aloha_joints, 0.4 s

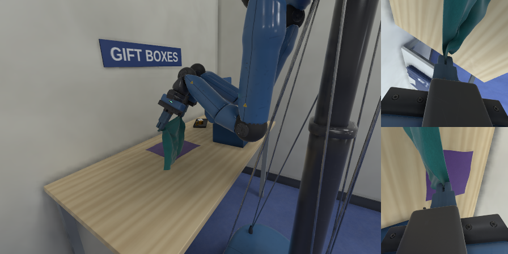R joints -40 13 110 -13 -101 -68, 485 57 256, 42 6 -91, 88 20 42, 2. L joints -12 -4 128 -31 -106 -79, 440 252 256, 33 44 -84, -90 -12 -42, 2. Torso joints 797. Base. Camera -65 743 471, 56 -77 -31, -82 -57 -4
[-0.209, -0.077, 2.239, -0.543, -1.851, -1.373, 0.02, -0.693, 0.229, 1.919, -0.224, -1.762, -1.184, 0.03, 0.797, 0.000, 0.000, 0.000]

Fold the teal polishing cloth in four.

[-0.241, -0.166, 2.210, -0.504, -1.847, -1.260, 0.00, -0.677, 0.139, 1.919, -0.153, -1.721, -1.200, 0.00, 0.797, 0.000, 0.000, 0.000]
